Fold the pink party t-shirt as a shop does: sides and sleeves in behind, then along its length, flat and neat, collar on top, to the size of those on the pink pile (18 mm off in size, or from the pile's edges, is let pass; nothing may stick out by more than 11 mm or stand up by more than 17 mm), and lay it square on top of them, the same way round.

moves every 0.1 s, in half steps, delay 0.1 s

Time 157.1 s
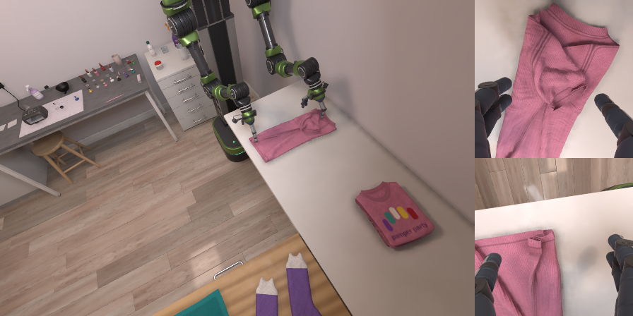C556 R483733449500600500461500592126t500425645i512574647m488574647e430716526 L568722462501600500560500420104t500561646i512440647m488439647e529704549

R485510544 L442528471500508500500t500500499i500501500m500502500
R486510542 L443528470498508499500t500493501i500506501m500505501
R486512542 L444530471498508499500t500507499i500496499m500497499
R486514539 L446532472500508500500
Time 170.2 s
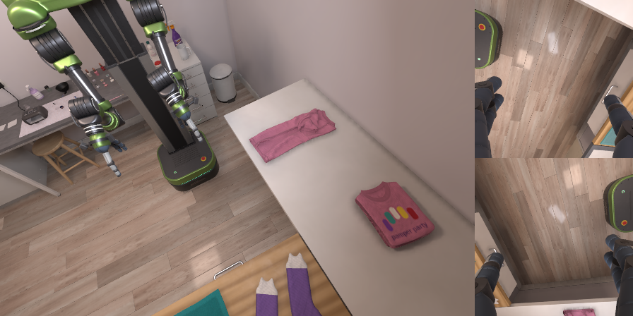C556 R350671375506599487475514596121t500430646i512568647m488568647e309681447 L424671404506599487563486424121t500570646i512432647m488432647e394679483

R488530563503496502500t500509499i500490499m500490499 L457528555503506500500t500489500i500510500m500511500
R483538580503496502500t500511500i500489500m500489500 L445538567504506501500t500488500i500511500m500511500
R481542588503494502500t500512500i500488500m500488500 L442542574504506501500t500488500i500511500m500511500
R481544593504494501500t500512500i500488500m500488500 L437544578503506502500t500489500i500510500m500511500
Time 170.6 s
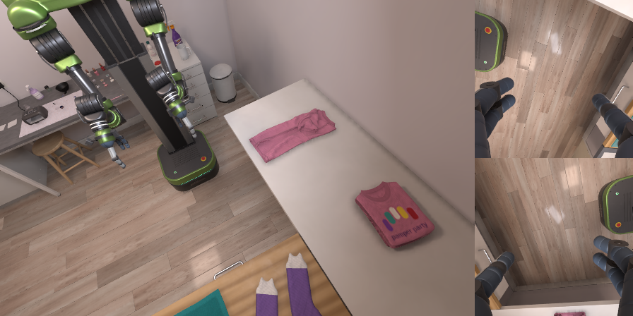C556 R348676384505599488473513595098t500441646i512556647m488556647e305686454 L418676412506599488561487422097t500557646i512443647m488444647e390685491

R482546594504494501500t500511500i500488500m500489500 L436546579503506502500t500489500i500511500m500511500
R479548594504496501500t500512500i500488500m500488500 L436546579506508502500t500488500i500511500m500511500
R479548594505496504500t500512500i500488500m500488500 L437546578506508502500t500488500i500511500m500511500
R479546594505494504500t500512500i500488500m500488500 L437546578506508502500t500488500i500511500m500512500
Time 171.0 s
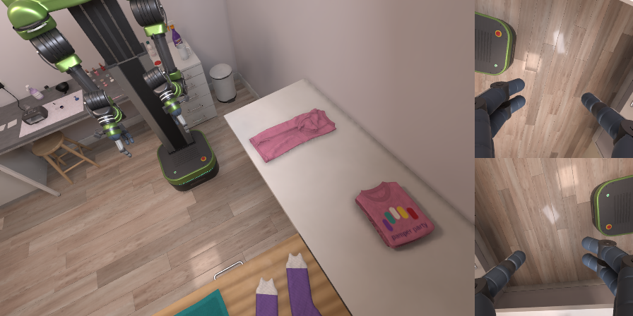C556 R345685402505599490469511595066t500458646i512540647m488541647e297692468 L405685427504599490557490419066t500541646i512458647m488459647e384691506

R482546594505494504500t500512500i500488500m500488500 L439546579503506502500t500488500i500512500m500512500
R482546594503494502500t500504500i500497500m500497500 L437546581504506501500t500495500i500512500m500511500
R481548593503494502500t500515496i500489497m500488497 L436546579504506501500t500494500i500506500m500506500
R479548594504494501500t500502500i500499500m500498500 L436546579506508502500t500498499i500501499m500501499
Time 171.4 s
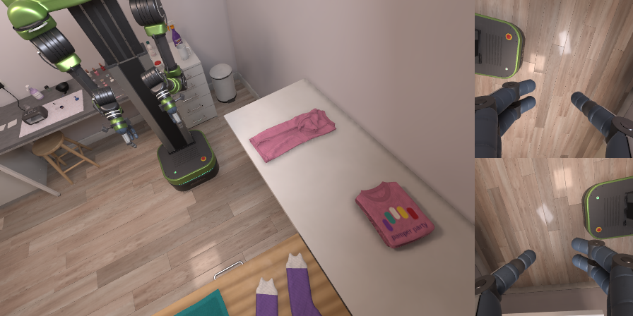C556 R342693418503600493466508594044t500469646i512530647m488530647e287695481 L395693441503600493554492416042t500530646i512471647m488472647e381695522

R481546593504496501500t500513497i500489498m500489498 L437546578505508504500t500492498i500504498m500504498
R481546593506496502500t500498501i500500501m500500501 L437546578505508504500t500499500i500501500m500501500
R481546593505494504500t500508498i500494499m500494499 L437548578503506502500t500495499i500505499m500505499
R479548594t500495502i500503501m500503501 L439546579504506501500t500492498i500508499m500508499
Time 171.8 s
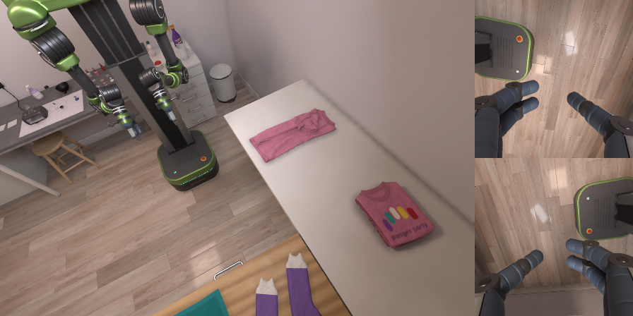C556 R338701434503600495463505593029t500477644i512523646m488523646e274696493 L384701454502600495550495414035t500525645i512473646m488474646e380696540

R479548594503494502500 L437548581504508501500t500502500i500501500m500500501
R479548594504494501500 L436546579503508502500t500504501i500498501m500497501
R482546591504494501500 L437546578503508502500
R483544587504496501500 L443544573505506504500
